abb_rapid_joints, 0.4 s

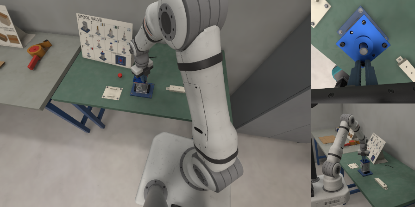R joints -45 34 105 0 42 167, 435 369 159, 0 -1 -100, 85 -53 0, 8. Torso joints 555. Camera -14 168 767, 45 13 -88, 28 -96 0
MoveAbsJ [-44.7,34.0,104.7,-0.3,41.6,166.8], vmax, fine, tool0;
g_MoveTo 7.8;
Set_torso [555.0];

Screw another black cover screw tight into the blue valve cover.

MoveAbsJ [-44.6,33.9,104.9,0.3,41.3,160.1], vmax, fine, tool0;
g_MoveTo 22.8;
